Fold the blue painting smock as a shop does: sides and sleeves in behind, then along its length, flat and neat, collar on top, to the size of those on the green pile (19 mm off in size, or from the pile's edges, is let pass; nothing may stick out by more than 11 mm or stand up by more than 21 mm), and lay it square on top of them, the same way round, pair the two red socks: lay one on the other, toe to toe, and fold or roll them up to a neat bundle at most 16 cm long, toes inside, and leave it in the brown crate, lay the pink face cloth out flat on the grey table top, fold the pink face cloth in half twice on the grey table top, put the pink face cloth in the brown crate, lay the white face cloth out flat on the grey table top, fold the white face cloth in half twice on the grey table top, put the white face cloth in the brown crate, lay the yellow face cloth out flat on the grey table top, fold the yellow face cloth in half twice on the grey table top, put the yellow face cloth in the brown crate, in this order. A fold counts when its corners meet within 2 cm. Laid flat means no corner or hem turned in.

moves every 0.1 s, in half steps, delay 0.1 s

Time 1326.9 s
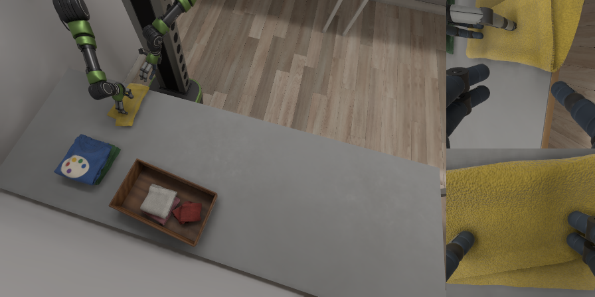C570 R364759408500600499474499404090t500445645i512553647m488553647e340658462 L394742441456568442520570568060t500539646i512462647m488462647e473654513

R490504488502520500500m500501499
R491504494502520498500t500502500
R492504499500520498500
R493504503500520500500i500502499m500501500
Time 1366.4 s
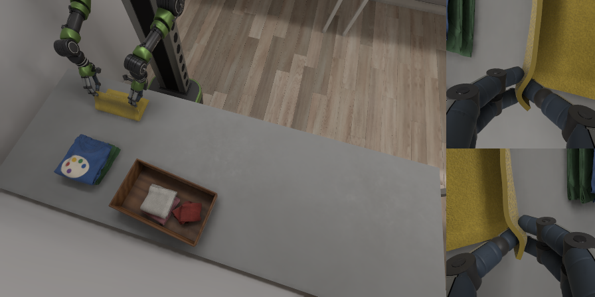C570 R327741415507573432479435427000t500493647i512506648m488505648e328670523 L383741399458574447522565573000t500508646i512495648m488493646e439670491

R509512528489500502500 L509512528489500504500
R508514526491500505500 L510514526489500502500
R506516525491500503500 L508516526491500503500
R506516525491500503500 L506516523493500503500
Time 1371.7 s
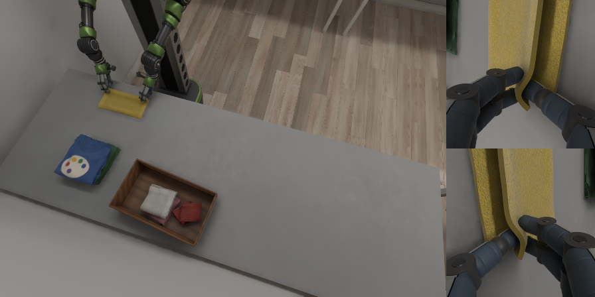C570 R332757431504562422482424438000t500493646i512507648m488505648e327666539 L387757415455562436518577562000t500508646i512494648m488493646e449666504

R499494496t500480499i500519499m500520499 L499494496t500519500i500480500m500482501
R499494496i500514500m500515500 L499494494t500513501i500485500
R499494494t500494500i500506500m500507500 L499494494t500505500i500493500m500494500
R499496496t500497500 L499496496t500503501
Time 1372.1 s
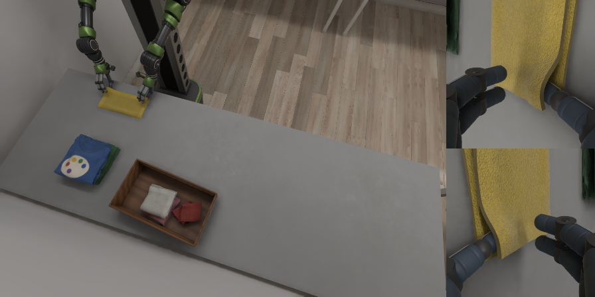C570 R332756430504562422482423438030t500476645i512524646m488523646e327666539 L387756414455562436518577562031t500524645i512476647m488477647e448666504

R499496496t500497501 L497496495
R499494496 L497494493
R497494495 L497494493
R497494495 L499494494t500501500
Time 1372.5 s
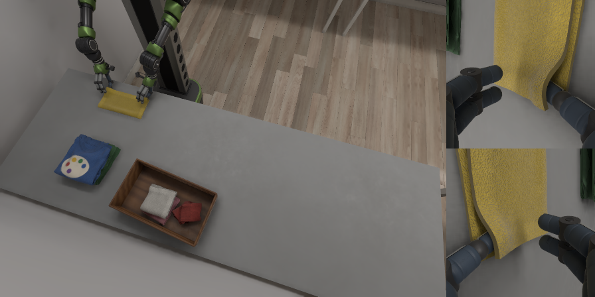C570 R331755429504562422482424438035t500473645i512525647m488525646e327666538 L387755413455562436518577562035t500527646i512475647m488475646e448666503

R499494496t500501500 L499494496t500500499
R499494496 L499494496
Lt500499500
hold
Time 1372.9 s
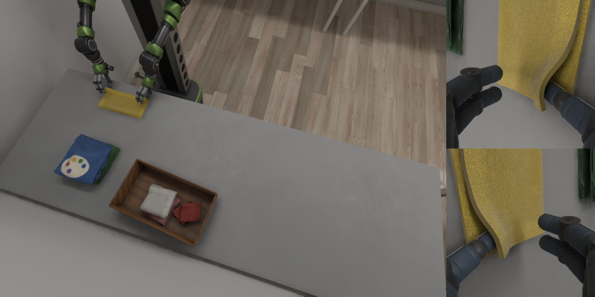C570 R331754429504562422482424438035t500473646i512525647m488525646e328666538 L387754412455562436518577562035t500527645i512475647m488475646e448666503

hold
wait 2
R497500504 L504500501
R495500507 L508500501
R492500509 L512500502
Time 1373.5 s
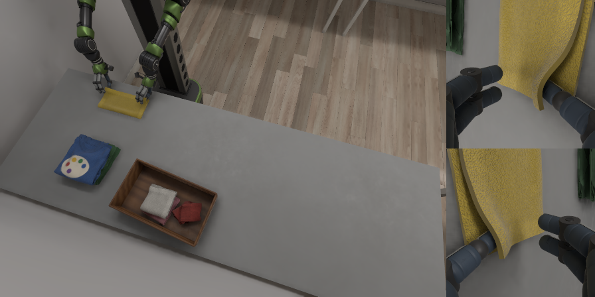C570 R331754429504562422482424438035t500473646i512525647m488525646e328666538 L387754412455562436518577562035t500526646i512475647m488475646e447666503

R490500508 L514500502
R490498508 L514500502
R490498508 L513498504
R490500510 L514498502
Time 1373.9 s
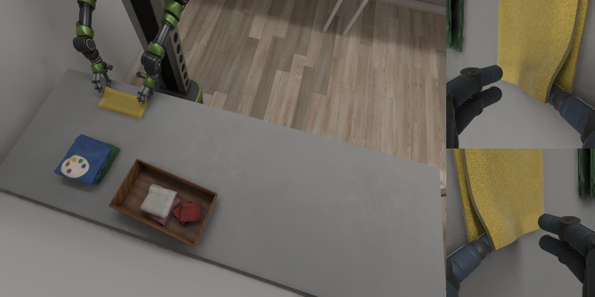C570 R329754430505562422482424438035t500473646i512525647m488525646e329666539 L389754412454562436518577562034t500526646i512475647m488475646e447666504

R490500510 L514500502
R490500510 L514500502
R490500508 L514500502
R490500508 L514500502
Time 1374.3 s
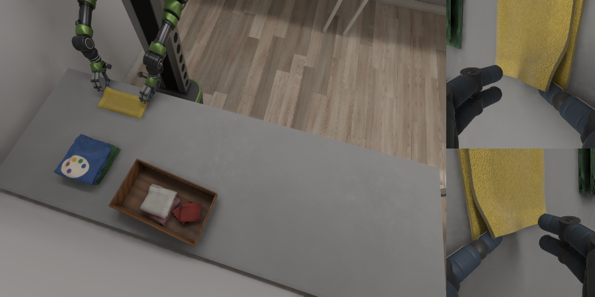C570 R327754432505562422482424438035t500473646i512525647m488525646e331666540 L392754413454562436518577562034t500526646i512475647m488475646e446665507

R490500510 L514500502
R492498513 L513498506
R493496517 L514496511
R495496519 L516496513
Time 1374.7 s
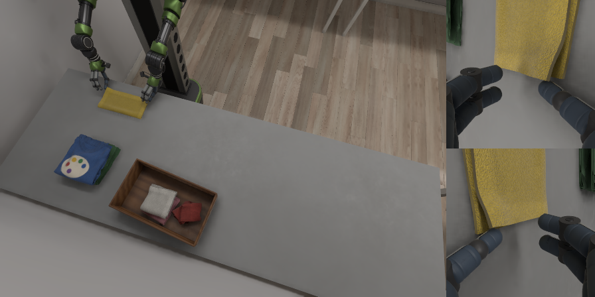C570 R325754434505562422482423438035t500473646i512525647m488525646e332665542 L394754414454562436518577562034t500526646i512475647m488475646e445665509

R494496521 L516496513
R495496519 L516496513
R495496517 L514496513
R496498511 L511496508
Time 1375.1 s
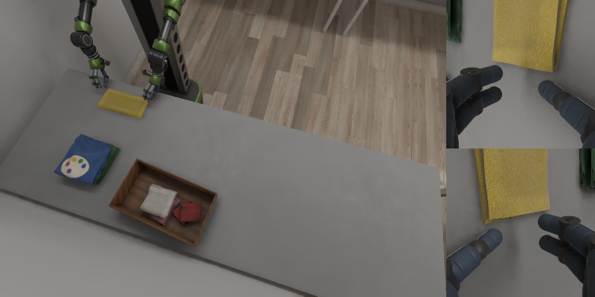C570 R324753437504562422482423438035t500473646i512525647m488525646e334664544 L397753416454562436518577562034t500526646i512475647m488475646e445664511

L505498505
hold
hold
hold
R501490496504500499500 L499492504502500500500
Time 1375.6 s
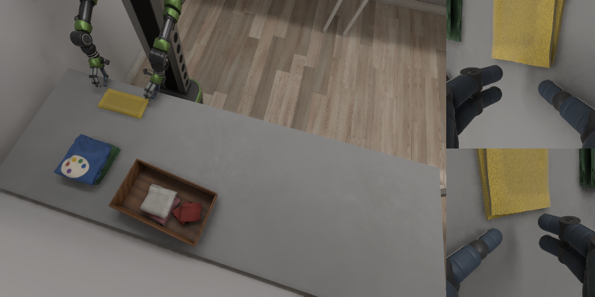C570 R324753438504562422482423438035t500473646i512525647m488525646e335664545 L398753417455562436518577562034t500526646i512475647m488475646e445663513

R503478492509500497500 L497482506
R504470490513500496500 L497476508502500498500
R504470490515500496500 L497474508502500498500
R502472488515500496500 L496476510504500499500
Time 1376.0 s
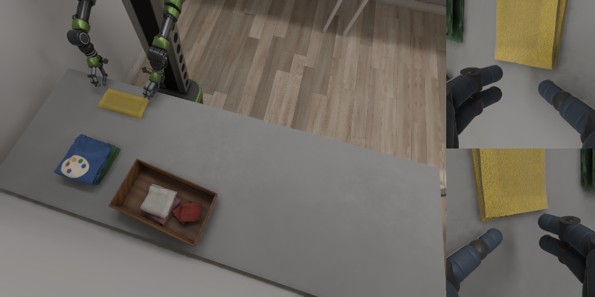C570 R324749437505566425480427434035t500473646i512525647m488525646e334664544 L397750418455563437519576563034t500526646i512475647m488475646e446663514

R502472488513500496500 L496478510
R503480492509500497500 L497484508
hold
hold
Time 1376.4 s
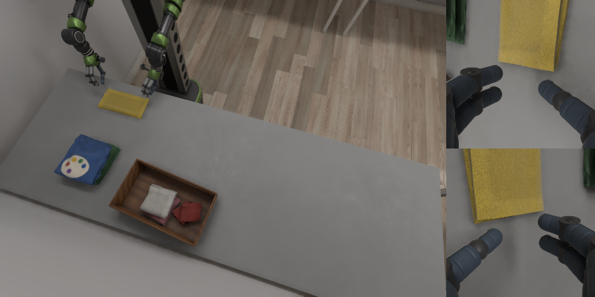C570 R325745436507571430479433429035t500473646i512525647m488525646e333665542 L397746419455564438519575564034t500526646i512475647m488475646e448662515

R500500500
hold
R500500500502502498500t500496500i500504500m500504500 Lt500504500i500496500m500496500
R507500495505510497500t500488500i500513500m500513500 L499498508502500500500t500513500i500488500m500488500
R514498490509518493500t500480500i500521500m500521500 L497496516i500488500m500488500
R518498487512522490500t500476500i500524500m500524500 L496496522
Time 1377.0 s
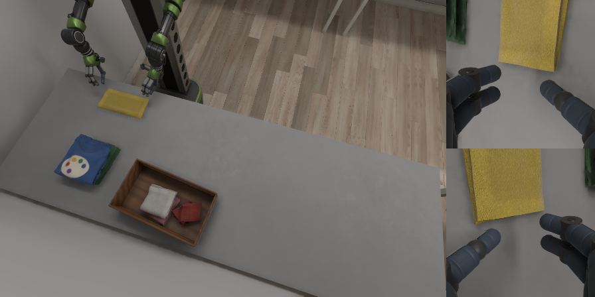C570 R325745435506572431477434429042t500470646i512529647m488529647e333665541 L397746419455564438519574564042t500530646i512471647m488471646e448662515

R518496487514524490500i500518500 L496496522
R518498487514526490500 L496496524502500498500
R518498487514526490500 L496494524
R519498485514526488500 L496494524
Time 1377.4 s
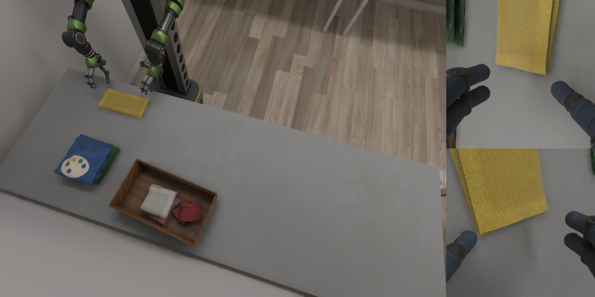C570 R329745433499578437461442428088t500447646i512552647m488552647e329667537 L396745424455565439519574565059t500539646i512462647m488462646e452660517

R520498487514526488500 L496496524
R519496485514526488500 L496496524
R518498487514524490500 L496496522502502500500
R519498485514524490500 L496494522
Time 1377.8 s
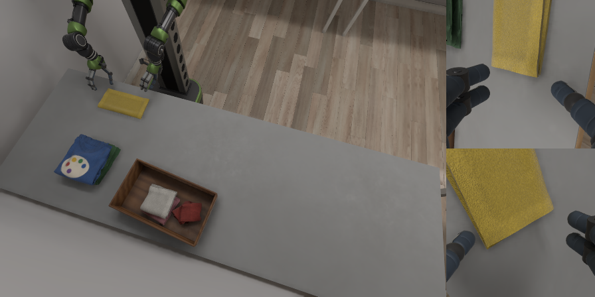C570 R332745431495583444448450431089t500446646i512553647m488552647e327668533 L395745428456566439519573565059t500539646i512462647m488462646e456659518

R519498485514526490500 L496496524502500500500
R519496485512526488500 L496496524
R518496487512526488500 L496496524
R518498487514524488500 L494494521502500500500
